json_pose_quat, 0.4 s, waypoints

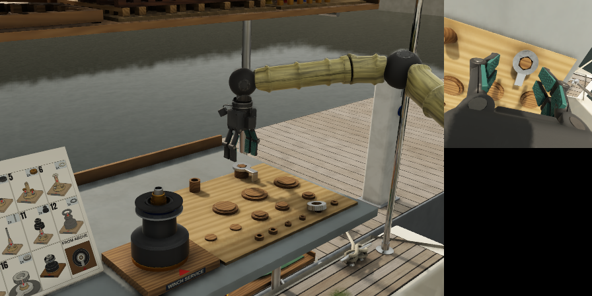R 848 -372 97, 0 0 -100, -40 -92 0, 76. Camera 210 1055 684, 42 -84 -34, -89 -45 1
{"arm": {"position": [0.848, -0.372, 0.097], "rotation": [0.001, -0.979, 0.204, -0.001], "gripper": 0.076}}

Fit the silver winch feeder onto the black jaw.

{"arm": {"position": [0.850, -0.392, 0.076], "rotation": [-0.001, -0.979, 0.203, -0.002]}}
